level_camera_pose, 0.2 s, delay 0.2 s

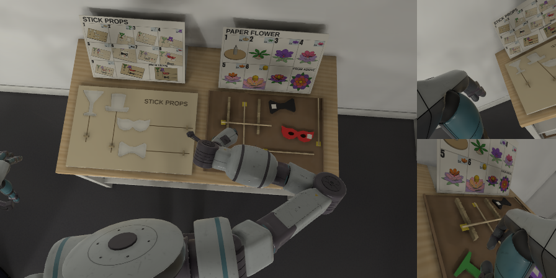R 80 1454 340, -3 100 4, 81 0 58, 13, tips 24 35 133, 26 82 136, 8 55 93. L -657 1233 157, 0 100 0, 13 0 -99, 119, tips 21 14 152, 30 -130 154, 6 -130 154. Base. Camera 1504, 1 97 24, 100 -1 0
R520863335497600504581500558013t500500500i500500500m500500500 L336808289500600500513500401119t500500500i500500500m500500500 B500500500

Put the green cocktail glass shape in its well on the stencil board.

R519865332498600502585501552013m500499500
